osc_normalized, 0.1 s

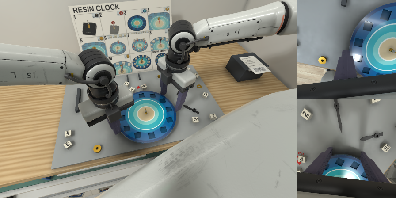R 378 -294 38, 0 -2 -100, -100 -2 0, 81. L 374 -61 38, 0 3 -100, 3 -100 -3, 0. Base. Head -32 52. Camera 133 -39 481, 52 -33 -79, -53 -85 0

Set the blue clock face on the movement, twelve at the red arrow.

[0.001, -0.023, -0.005, 0.000, 0.000, 0.000, -0.25, -0.005, 0.026, -0.003, 0.000, 0.000, 0.000, 1.00, 0.000, 0.000, 0.000, 0.000, 0.000]
